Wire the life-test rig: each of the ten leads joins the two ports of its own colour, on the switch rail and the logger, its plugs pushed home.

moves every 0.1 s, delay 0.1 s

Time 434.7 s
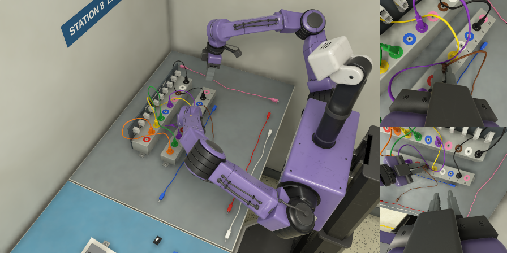C550 R519733511486599495499505600021e610679524 L498775489494581558600500509011e510692383

hold
hold
L500498499
hold
L500498499500499500510
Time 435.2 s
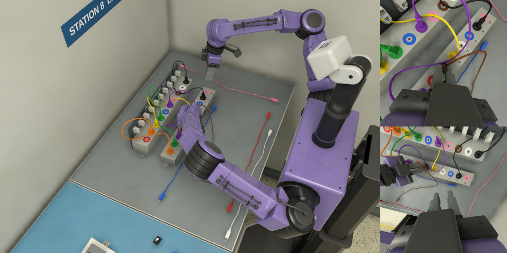C550 R519733511486599495499505600021e610679524 L498775489495582557600500509011e510693383

hold
hold
hold
R500500500
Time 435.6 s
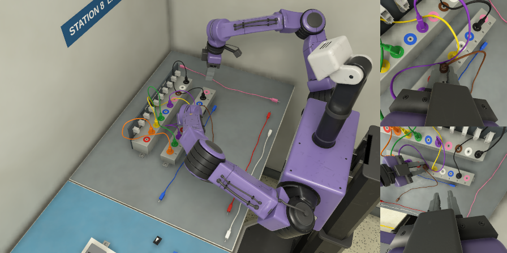C550 R519732511486599495499505600021e610679524 L498775489494582557600500510021e510692383

hold
hold
hold
L500494499
L500487498
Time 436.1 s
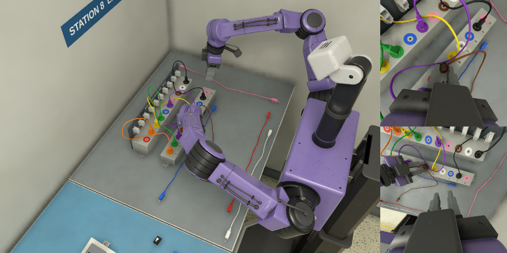C550 R519732511486599495499505600021e610679524 L498775489494582557600500510021e510692383

L499474496499501500500
L498463492497501500500
L496451486494501500500
L495446480491502501500
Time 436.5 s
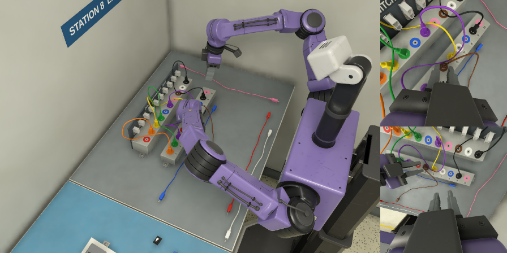C550 R519732511486599495499505600021e610679524 L497766487495583556600500509021e510689380

L493445473489502501500e505479480
L491448467487502501500e505481479
L487453459486502501500
L485459453485503501500
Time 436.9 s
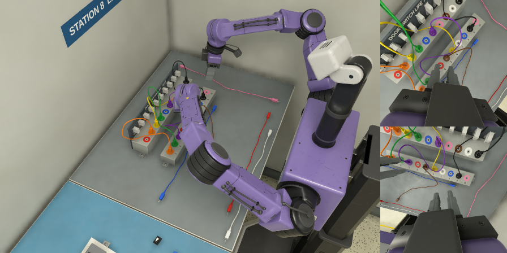C550 R519732511486599495499505600021e610679524 L494745476494590543600503507021e513680371

L482466447485503501500
L481472443485503501500
L479479439485502501500e503491472
L479485437485502501500e502493472
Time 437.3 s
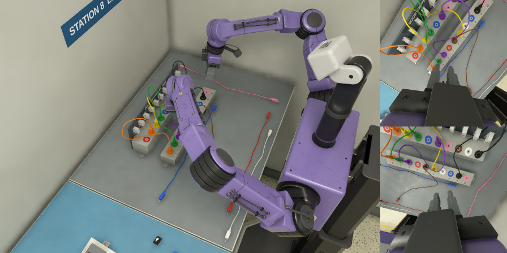C550 R519732511486599495499505600021e610679524 L489736460494595530600505503021e514676364

L478490436484502501500e502496472
L477493435484503501500
L477496435484502501500
L477498435484502501500
